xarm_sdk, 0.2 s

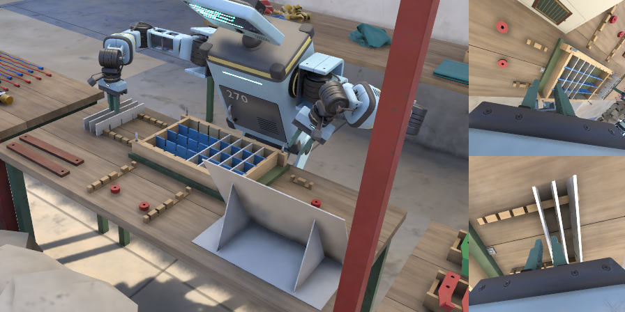R 354 -469 69, 0 0 -100, -1 -100 0, 18. L 369 347 208, 0 -43 -90, 19 -88 43, 30. Base. Camera 1591 933 960, -72 -48 -51, -58 81 5
right.set_servo_cartesian([353.6, -468.5, 68.5, -180.0, 0.2, -0.3])
right.set_gripper_position(138)
left.set_servo_cartesian([369.3, 347.4, 208.1, 154.7, 4.8, 10.1])
left.set_gripper_position(235)
base.move(0.0, 0.0, 0.0)

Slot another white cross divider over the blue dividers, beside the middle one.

right.set_servo_cartesian([353.6, -468.5, 61.5, -180.0, 0.2, -0.3])
left.set_servo_cartesian([369.4, 347.5, 207.9, 154.7, 4.8, 10.2])
base.move(0.0, -0.1, 0.0)
